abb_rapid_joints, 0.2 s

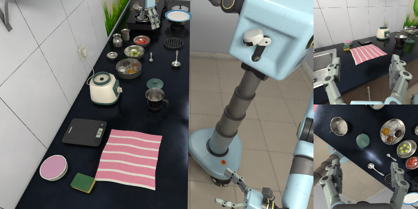R joints 15 94 107 98 -103 17, 348 -522 453, 0 0 -100, 0 -100 0, 104. L joints 42 22 26 104 -89 64, 603 271 211, 36 -93 -7, -93 -35 -12, 104. Torso joints 613. Camera 941 308 941, -41 -52 -75, -79 62 0
T_ROB_R: MoveAbsJ [15.1,93.8,106.6,98.0,-103.1,17.1], vmax, fine, tool0;
T_ROB_R: g_MoveTo 104.0;
T_ROB_L: MoveAbsJ [41.7,22.4,26.4,103.8,-88.8,63.8], vmax, fine, tool0;
T_ROB_L: g_MoveTo 104.0;
Set_torso [613.4];

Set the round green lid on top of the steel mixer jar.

T_ROB_R: MoveAbsJ [14.6,94.2,106.6,98.2,-102.6,17.0], vmax, fine, tool0;
T_ROB_L: MoveAbsJ [41.9,22.3,25.8,103.6,-88.9,63.5], vmax, fine, tool0;
